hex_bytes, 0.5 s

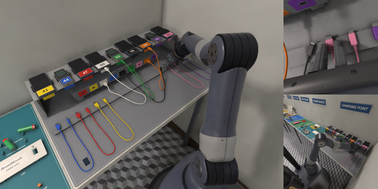R 133 573 766, -33 86 40, 77 1 64, 15. Base. Camera 597, -2 73 68, 100 2 0

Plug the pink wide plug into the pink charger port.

8AE608432800800800FFF800800800
